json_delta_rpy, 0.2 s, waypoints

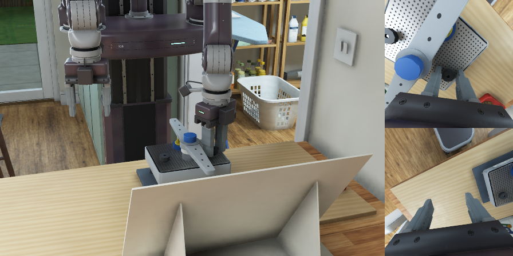R 398 -216 1085, 0 0 -100, 22 97 0, 70. L 494 66 993, 0 0 -100, -46 89 0, 33. Base. Camera 1502 -314 1519, -87 28 -40, 30 95 2

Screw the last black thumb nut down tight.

{"right": {"position": {"x": 0.0, "y": 0.1, "z": 0.0}}, "left": {"position": {"x": 0.1, "y": -0.3, "z": -0.9}, "rotation": {"roll": 0.0, "pitch": 0.0, "yaw": 28.0}}, "base": {"forward": 0.1, "left": -0.1, "turn_left": 0.0}}
